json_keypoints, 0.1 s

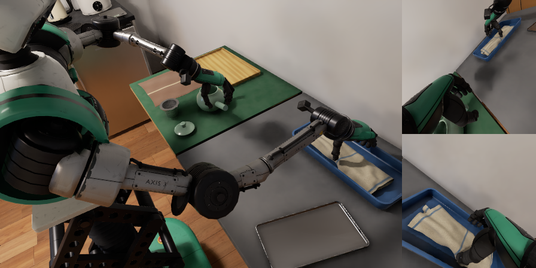R 705 -259 58, 11 0 -99, 99 3 11, 79, tips 15 -1 124, 21 93 126, 4 93 125, -13 94 122, -27 94 107. L 469 78 143, 4 -1 -100, -96 28 -4, 45, tips 15 -17 124, 21 -76 126, 4 -77 125, -13 -77 122, -28 -80 109. Base. Camera 163 -616 692, 22 71 -66, 88 -44 -17
{"right": {"points": [692.2, -259.1, 177.6, 655.8, -260.5, 53.1, 754.1, -258.0, 63.6], "thumb": [14.7, -0.6, 124.4], "index": [21.4, 93.5, 125.5], "middle": [3.7, 93.3, 125.1], "ring": [-12.7, 93.7, 121.6], "little": [-27.0, 94.0, 107.4]}, "left": {"points": [464.6, 79.1, 263.1, 438.0, 87.1, 141.9, 500.0, 68.8, 144.4], "thumb": [14.9, -17.1, 124.3], "index": [21.2, -76.5, 125.8], "middle": [4.3, -77.2, 125.1], "ring": [-12.8, -77.4, 121.8], "little": [-28.0, -80.0, 109.2]}, "base": [0.0, 0.0, 0.000]}

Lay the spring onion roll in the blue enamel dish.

{"right": {"points": [662.3, -259.9, 203.4, 625.7, -261.2, 79.0, 723.7, -258.6, 89.2], "thumb": [14.7, -0.4, 124.4], "index": [21.4, 93.6, 125.5], "middle": [3.7, 93.5, 125.1], "ring": [-12.6, 93.8, 121.6], "little": [-27.3, 95.3, 106.8]}, "left": {"points": [464.5, 79.1, 263.0, 437.8, 87.2, 141.9, 500.1, 68.8, 144.4], "thumb": [15.0, -17.0, 124.4], "index": [21.3, -76.5, 125.3], "middle": [4.3, -77.3, 125.1], "ring": [-12.9, -78.1, 121.7], "little": [-28.0, -79.8, 109.2]}}
